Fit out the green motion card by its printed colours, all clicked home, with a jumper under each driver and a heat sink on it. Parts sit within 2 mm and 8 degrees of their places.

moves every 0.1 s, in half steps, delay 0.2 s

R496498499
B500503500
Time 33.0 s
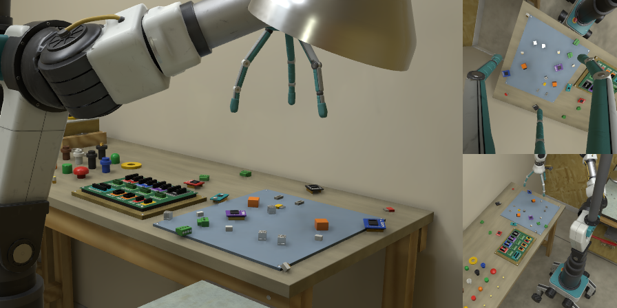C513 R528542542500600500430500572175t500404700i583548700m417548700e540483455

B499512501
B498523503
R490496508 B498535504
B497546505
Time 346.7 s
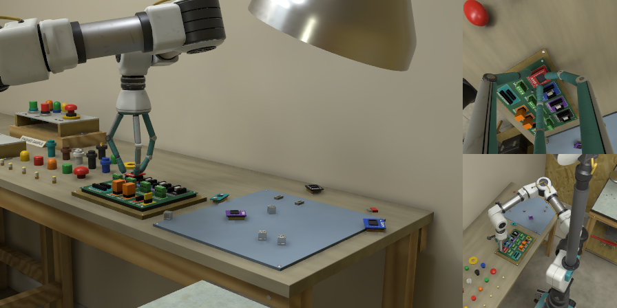C513 R443595620500600500598500479046t500464699i526514699m480511698e484504543

R519472476500496500500i493498499m503499500
R539460454500494500500m508497499
R565452431500490500500i496499499e518484402
R587452410500488500500e519490374
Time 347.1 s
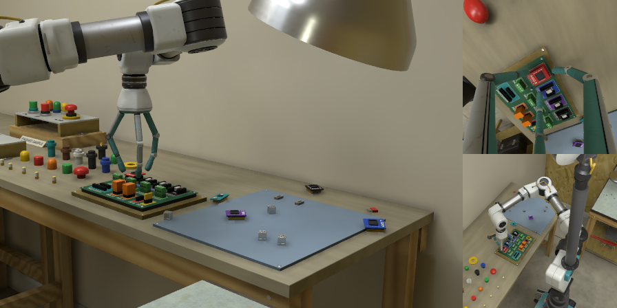C513 R445593617500600500598500480056t500468699i530517700m467518700e486502538

R599464395500486500500i499500500m501499500e515500357
R605482389500486500500e509514351
R607500388499486498500
R605514389497484499500
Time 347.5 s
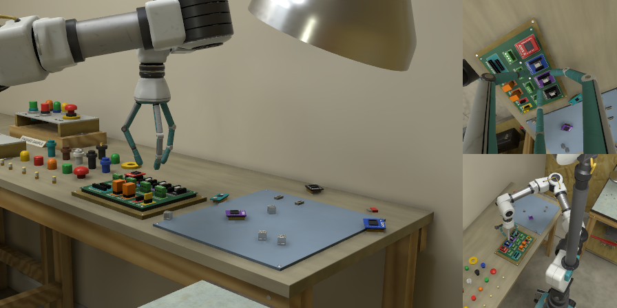C513 R461585601500600500599500487051t500468699i528516699m472516700e488501513

R606522391497484499500
R606524391497484499500
R604524391499486498500
R597522398499486498500e471528400
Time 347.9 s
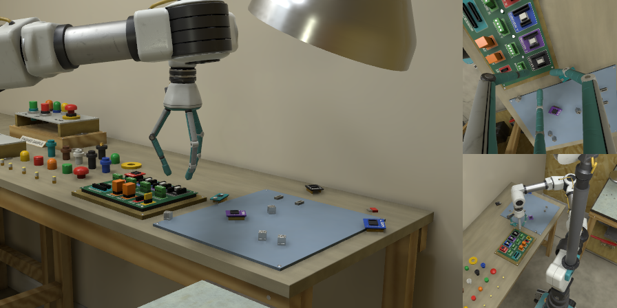C513 R481588581500600500600500497051t500468699i528516699m472516700e486508489

R585520411499488498500e472520421
R566514430497490499500
R547508452
R526504472500496500500
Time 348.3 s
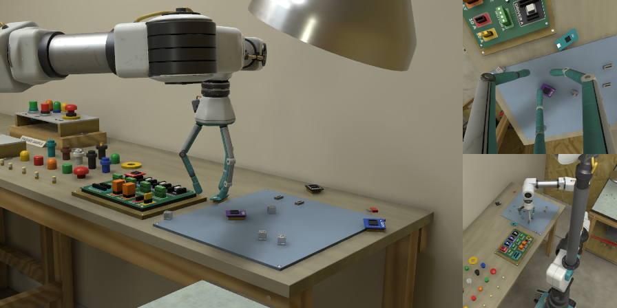C513 R498592563500600500600500505051t500468699i528516699m472516700e481512474

R511502488
hold
R497498499499500498500
hold
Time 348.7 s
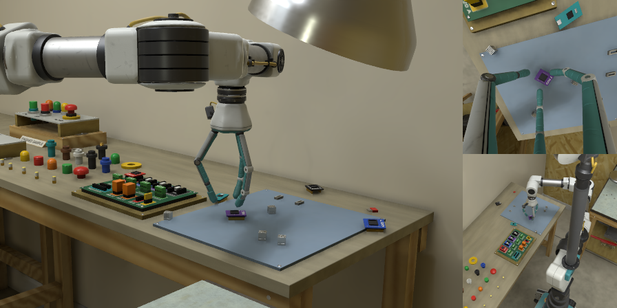C513 R503594557500600500600500508051t500468699i528516699m472516700e480514472

hold
R498496501
hold
hold
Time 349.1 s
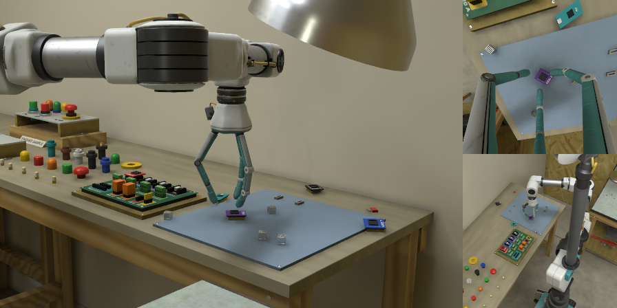C513 R503594557500600500600500508051t500468699i528516699m472516700e480514471

hold
R497502499
R498508501500502500500
R498520501
R498528501
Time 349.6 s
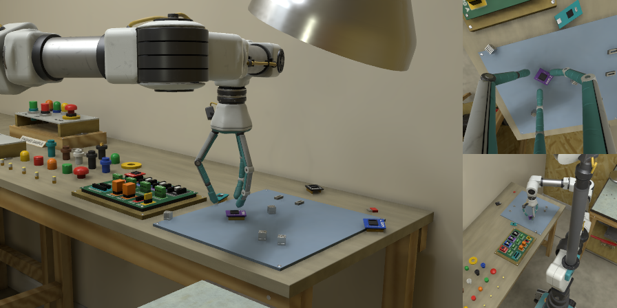C513 R503594557500600500600500508051t500468699i528516699m472516700e480514472

R497530499
R496524499
R496516499
hold
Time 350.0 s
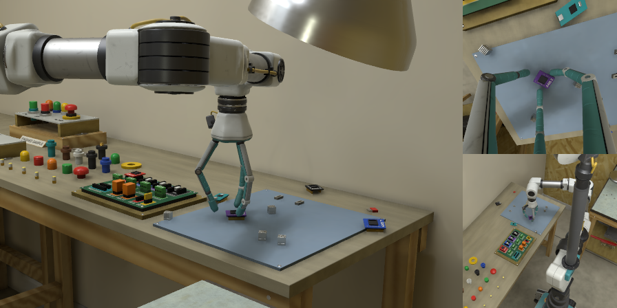C513 R503600557500600500600500507051t500468699i528516699m472516700e480515472

R497502499
hold
hold
hold
hold
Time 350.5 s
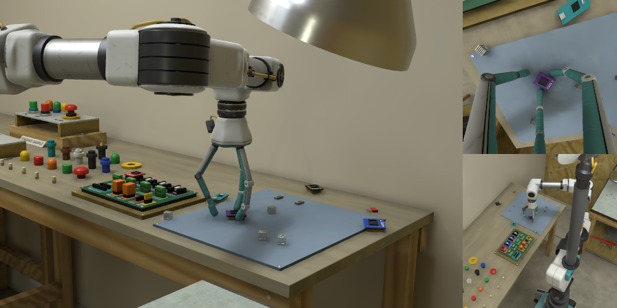C513 R503601557500600500600500507051t500468699i528516699m472516700e480515472

Ri495497500m506497500
hold
Ri495497500m505497500
Ri495497500
Ri495497500
Ri495498500m503499499
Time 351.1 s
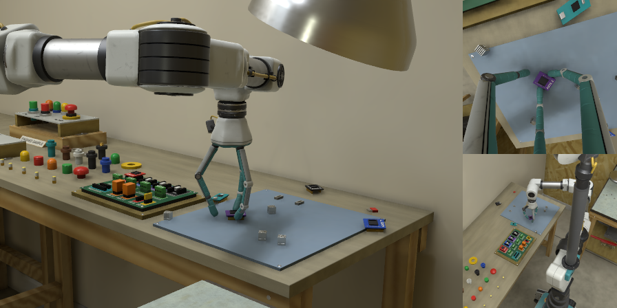C513 R503601557500600500600500507043t500468699i522512700m477513700e480515472

Ri494498500m505499499
Ri493499499m507499499
Ri492499498m508499498
Ri491500498m509499498
Ri491501498m510499498
hold
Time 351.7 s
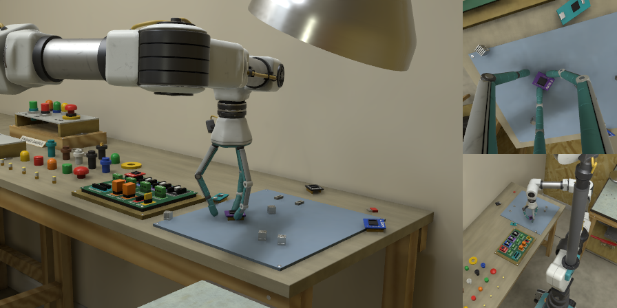C513 R503601557500600500600500507041t500468699i520511700m478512700e480515472

hold
R496496501
R496492501
R498484501
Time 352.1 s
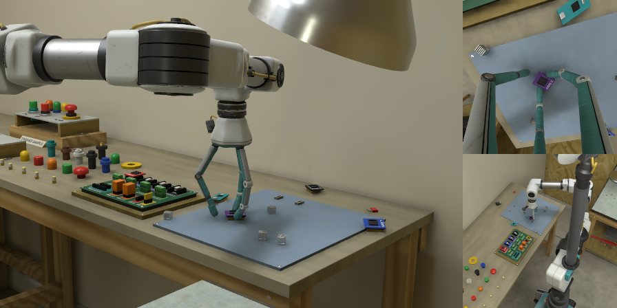C513 R503601557500600500600500507041t500468699i520512700m478512700e480515472

R497476499
R497472499
R496472499
R496480501
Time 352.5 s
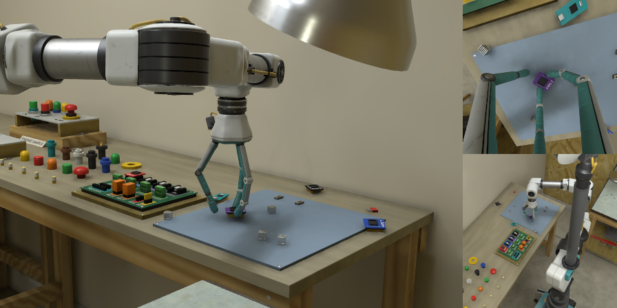C513 R503598557500600500600500507041t500468699i520512700m478512700e480515472

R498486501
hold
hold
hold
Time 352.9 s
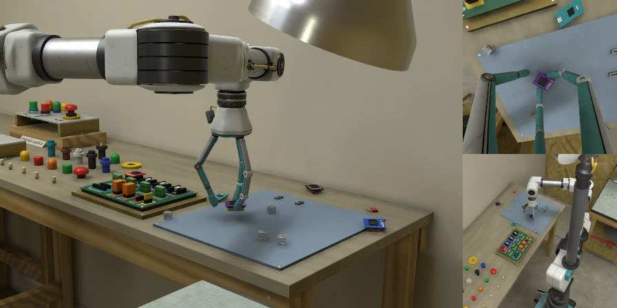C513 R503595557500600500600500507041t500468699i520512700m478512700e480514472

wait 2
R494498502500504500500
R490496508500512500500
R478494523500532500500
R467490537500554500500
R453486553500576500500e516486539
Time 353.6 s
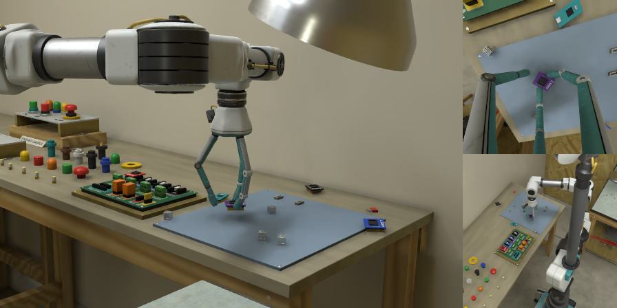C513 R502595558500600500600500502041t500468699i520512700m478512700e480514473

R444484562502592499500e518478545
R437482569502602499500e518478557
R436484571502608499500e519482559
R437482573503608501500e518486564
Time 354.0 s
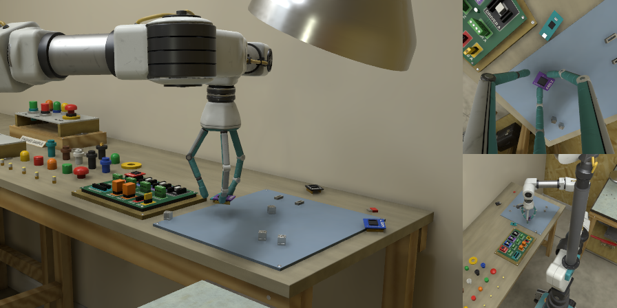C513 R495593568500600500590500456041t500468699i520512700m478512700e484510481

R436484571503608501500e516482562
R436482571503608501500
R435482569503610501500
R435484569501610502500
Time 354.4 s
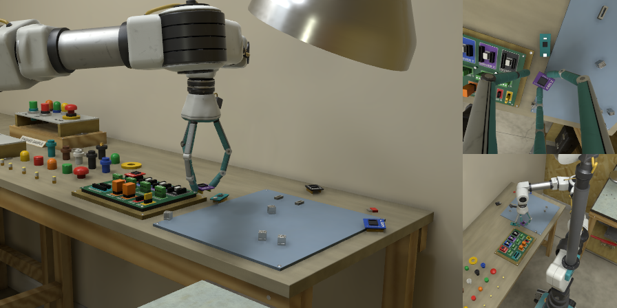C513 R484591581500600501544501410041t500468699i520512700m478512700e487507494

R438486571501608502500e507480574
R439488568503602501500e503480575
R444488562503596501500e501482568
R452494551503580501500e498484556
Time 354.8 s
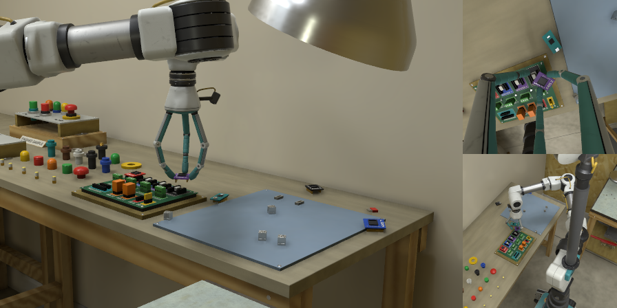C513 R473588594500600501479501402041t500468699i520512700m478512700e488503508

R465502540503562501500e498492543
R477516525503538501500
R485530512501522502500
R493530505
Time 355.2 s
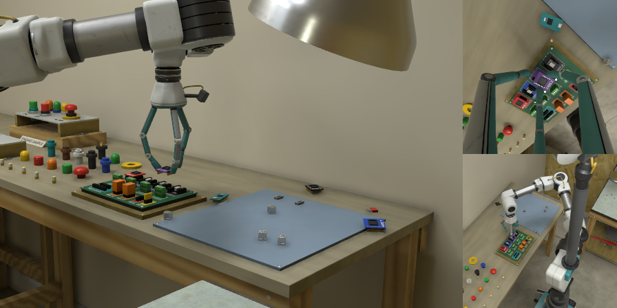C513 R466588603501600502437502422041t500468699i520512700m478512700e488500517

R496522501
R497510499
hold
hold
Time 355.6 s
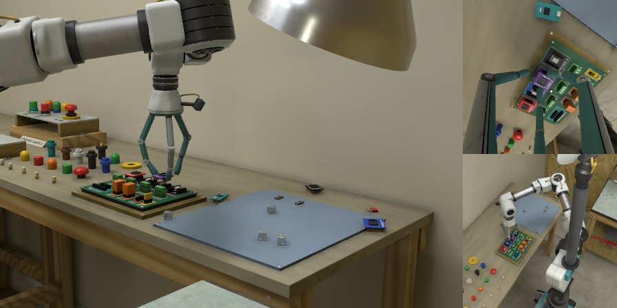C513 R465593604500600502432502427041t500468699i520512700m478512700e489503519

hold
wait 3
R498498501499500498500
hold
R496500499
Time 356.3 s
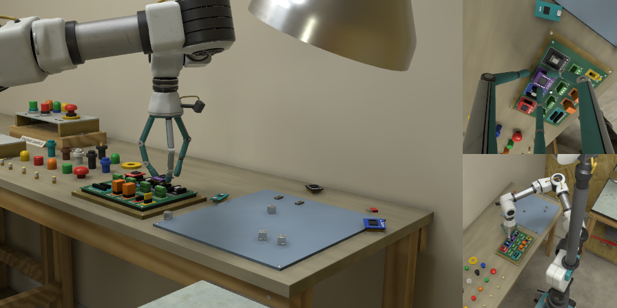C513 R465594604500600502432502426041t500468699i520512700m478512700e489503519

R496502499
hold
R498502501
hold
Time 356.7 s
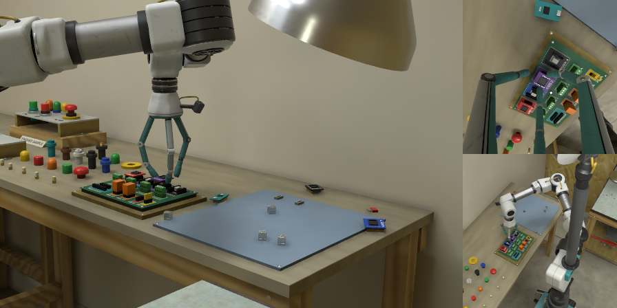C513 R465594604501600502432502426041t500468699i520512700m478512700e489503519

hold
hold
hold
hold
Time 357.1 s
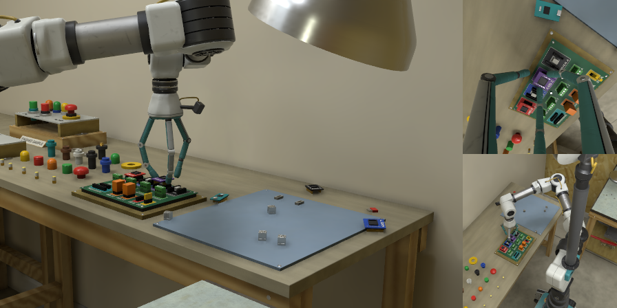C513 R465594604501600502432502426041t500468699i521513700m478512700e489503519

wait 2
Ri495500499m501500500
Ri500500501m500500501
Rt500499500i501500500m499501500
Rt500498500i501501500
Rt500497500i502501499m499501499
R497494499i502501500m498501500
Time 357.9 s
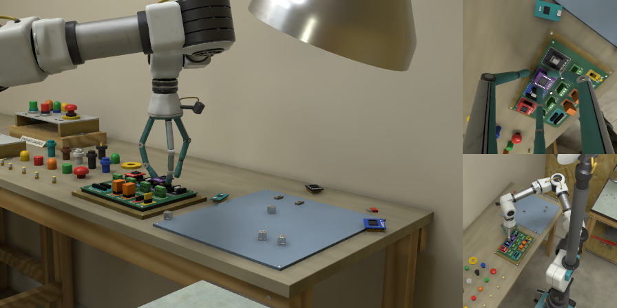C513 R465595604501600502432502426044t500468699i522513701m477513700e489503519

R497488499t500501500
R496482499t500502500i504503500m497502500
R492480496t500503500i504502499
R489482493498500501500
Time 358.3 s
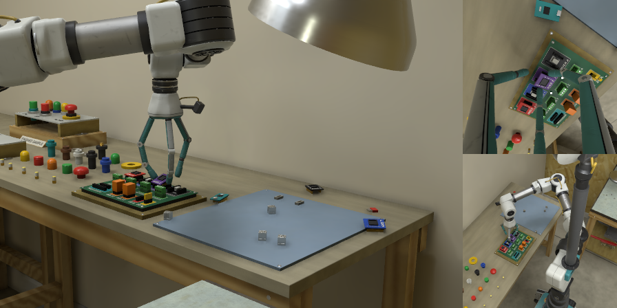C513 R465594604501600502432502426047t500466699i524514701m475514700e489502519

R488486489496498501500
R488490491496498501500
R490494495
hold
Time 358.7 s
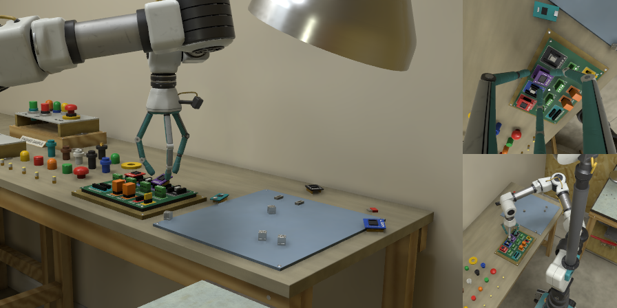C513 R463591602500600501433501426050t500469699i528516700m473516700e488502518

hold
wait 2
Rt500505500i495497500m505497500
Rt500511500i490494500m510494500
Rt500512500i490494500m511494500
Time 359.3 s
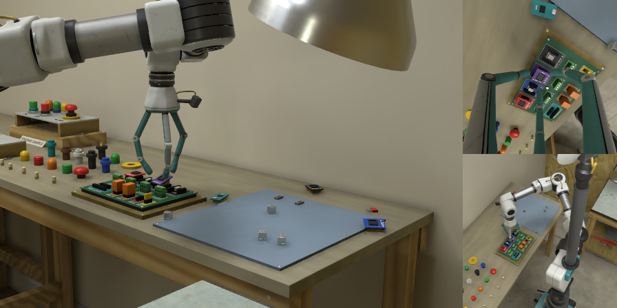C513 R463591602500600500433500426050t500469699i528516700m473516700e488501518

Rt500505499i494496498m507496498
Rt500519493i476486490m524486490
Rt500501500i499499500m501499500
Rt500512497i486492495m515492495
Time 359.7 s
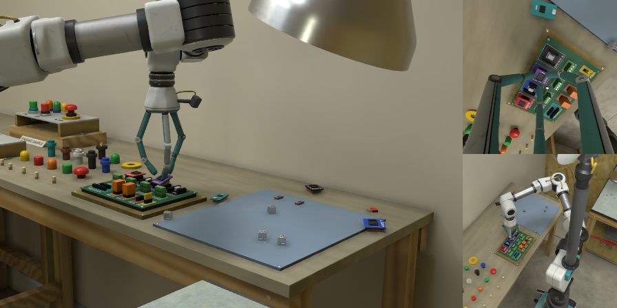C513 R463591602500600500433500426023t500481699i516509698m486508698e488501518

Rt500492504i509506505m490506505
hold
hold
hold
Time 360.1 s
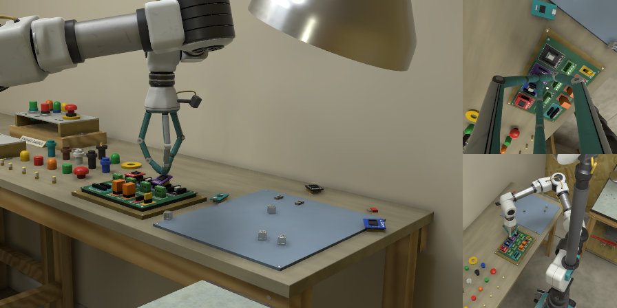C513 R463591602500600500433500426010t500487698i510505698m491505698e488501518

Rm499501500
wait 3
R497500499
R497504499
R497508499
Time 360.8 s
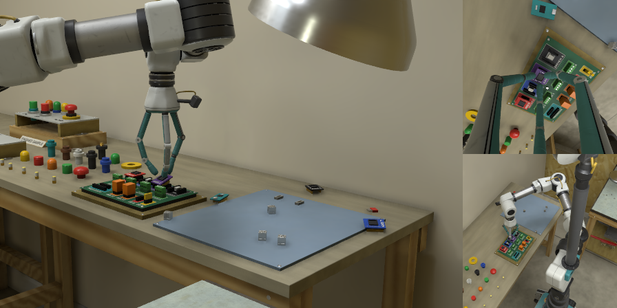C513 R463591602500600500433500426022t500483700i515509700m485509700e488501518

R497514499
R498518501
R497520499
R497520499
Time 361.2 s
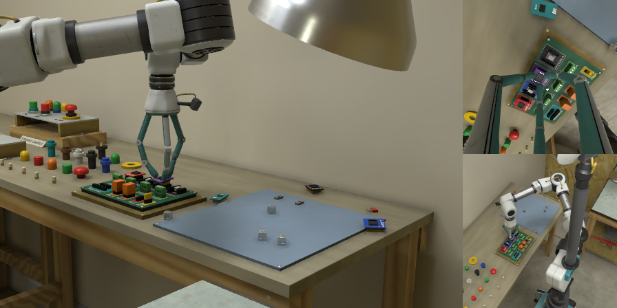C513 R463593602500600501433500426023t500481700i515508700m485509700e489502519

R497522499t500502499
R497522499498500501500
R497522499
Ri498500500m501499500
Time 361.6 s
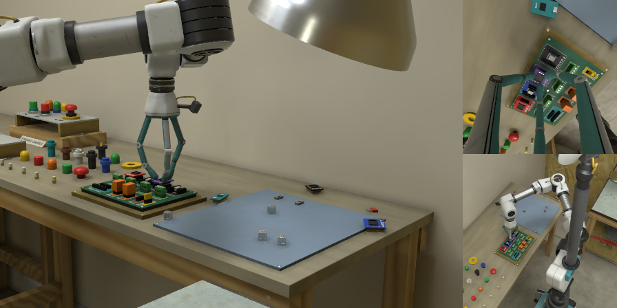C513 R463595602500600501433501426023t500481699i515508699m485509699e489503519

Rt500509497i490495497m510494497
Rt500517494i480489493m519489493
Rt500525491i471484488m528484488
Rt500525491i472484488m527485488
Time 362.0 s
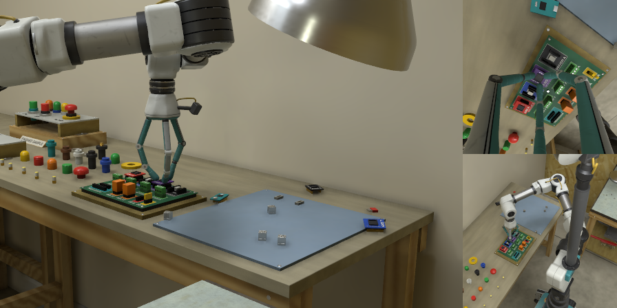C513 R463595602500600500433500426016t500482699i512507697m489506697e489504519

Ri473485488m526485488
Rt500524491i474485488
Rt500520493i478488491m521488491
R494510496t500502498i496498498m503498498
R495506498t500483501i517510502m483510502
R497500497t500476501i524515503m475515503
R499490498500498500500t500474502i527517503m472517503
R504482494499494498500t500490500i520512502m481511501
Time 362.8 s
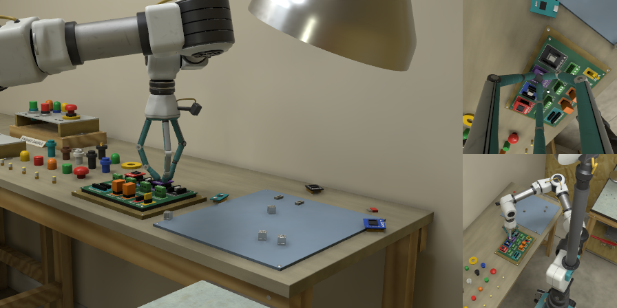C513 R463595602500600500433500426030t500473699i516509696m484509697e489504519

R521466493498484494500t500499500i504502500m496502500
R546456486494468489500i498499500m502499500e497476484
R576458480491448486500i496498500m504498500
R599472474486432484500
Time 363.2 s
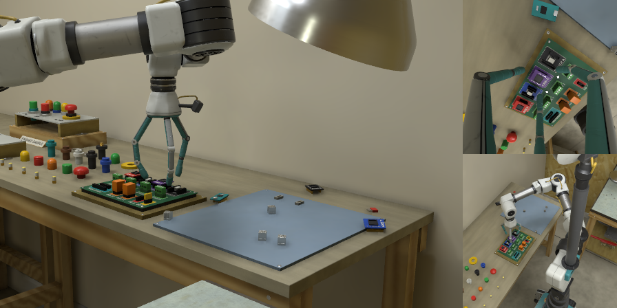C513 R465592601502600499438501422076t500457699i539523700m461522699e488502517

R610494470481424481500
R612512469479424482500
R601520473479432484500
R579522476483446487500
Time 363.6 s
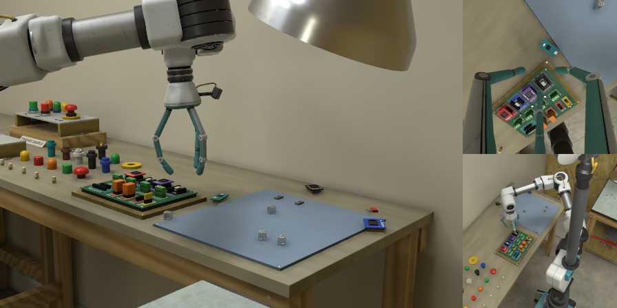C513 R484588596513599494474497403072t500458699i536521700m464521699e488500514

R553518483488462489500e502500493
R531512491494476494500
R514504497497488497500
hold
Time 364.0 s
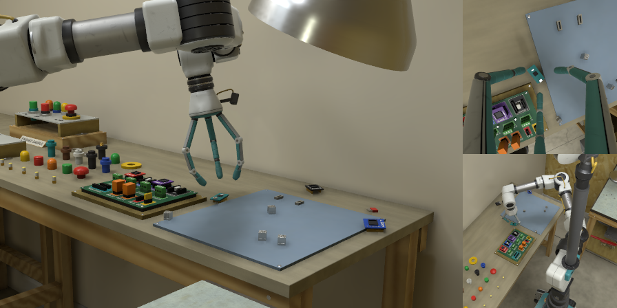C513 R498592591522597489505488401072t500458699i536521700m464521699e488501513

hold
hold
hold
hold
R496504499
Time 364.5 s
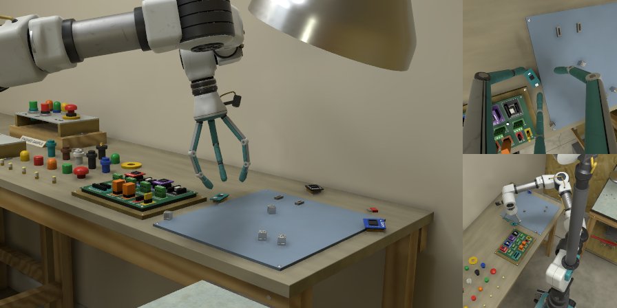C513 R500593591523597489508487401072t500458699i536521700m464521699e488501513

R497510499
R499524498
R502532499
R502536499
R501530497
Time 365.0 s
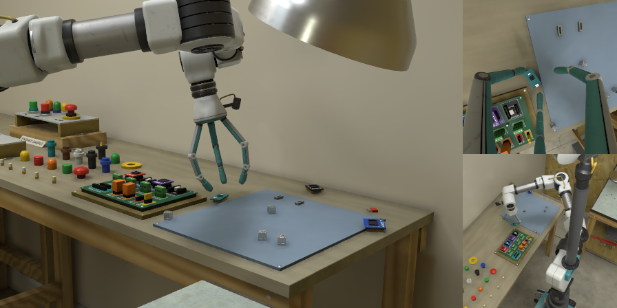C513 R500596591523597489508487401072t500458699i536521700m464521699e489502513

R499520498
R499510498
hold
hold
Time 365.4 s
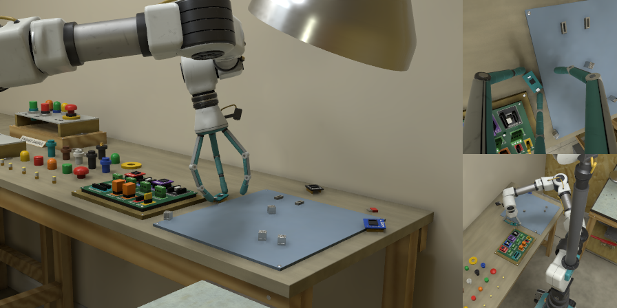C513 R501601591523597489508487401072t500458699i536521700m464521699e489504514

hold
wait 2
Rt500507500m506497500
hold
Rt500507500m506497500
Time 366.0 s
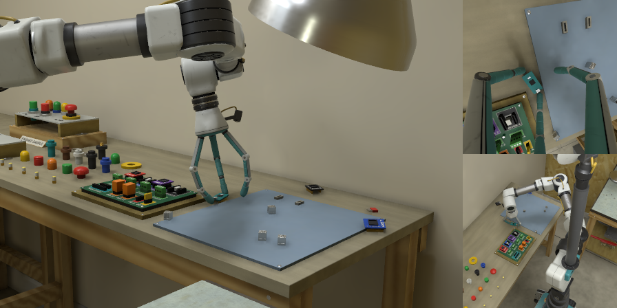C513 R501601591523597489508487401069t500460699i536521700m465520699e489504514

Rm503498500
Rt500505500m504496500
Rt500506500m505495500
Rt500507500m505494500
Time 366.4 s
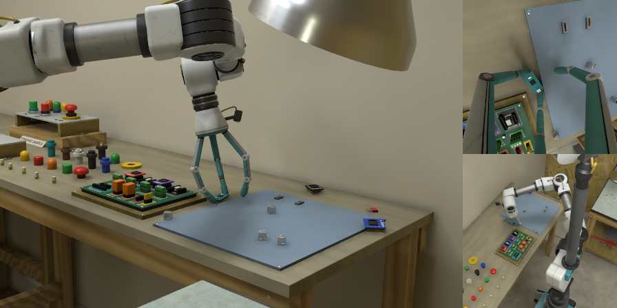C513 R501601591523597489508487401063t500465700i536521700m469519700e489504514

Rt500507499m506492499
Rm506491498
Rt500504498m505490498
hold
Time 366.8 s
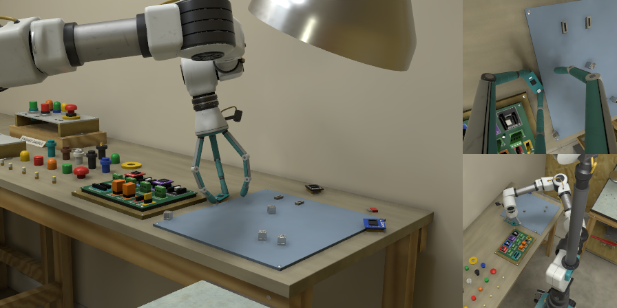C513 R501601591523597489508487401061t500467700i536521700m469519700e489504514

hold
hold
R496496501
R496492501
R498484501
